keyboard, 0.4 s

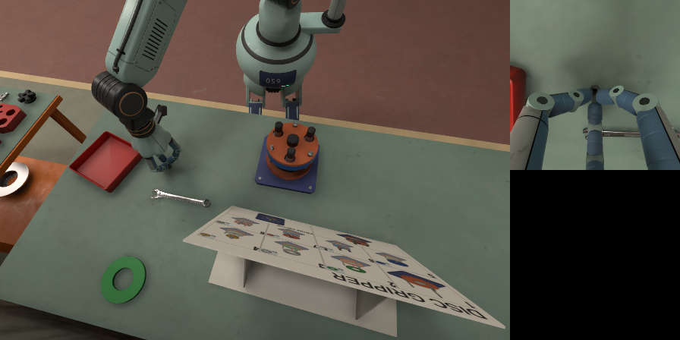R -266 584 347, 1 100 0, 77 -1 -64, 7, tips 0 -12 144, 9 5 143, -11 6 143. Base. Camera 614, -2 88 48, 100 2 0

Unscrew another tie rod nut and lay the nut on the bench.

> r78 e34 z12 thumb 0 -11 6 index 13 9 9 middle -13 7 9
